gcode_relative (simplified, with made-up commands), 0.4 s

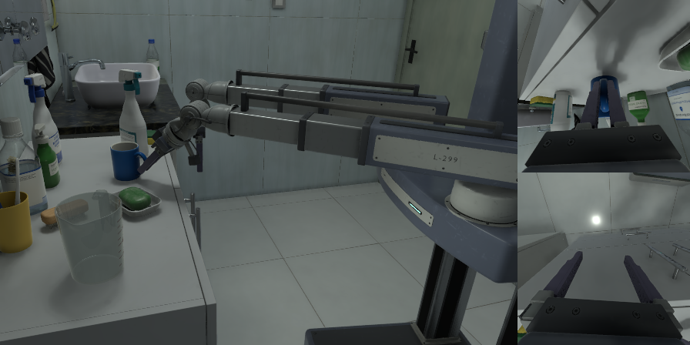R 636 -414 824, 0 0 -100, 0 100 0, 80. L 783 -223 890, 61 -34 -72, 48 87 0, 13. Camera 612 869 1350, -12 -91 -40, -99 12 3

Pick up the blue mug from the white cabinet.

T1 G91 G1 X0.0 Y0.1 Z0.0
T2 G91 G1 X0.8 Y0.3 Z18.8 A-3.1 B-5.2 C-0.7 S0.2
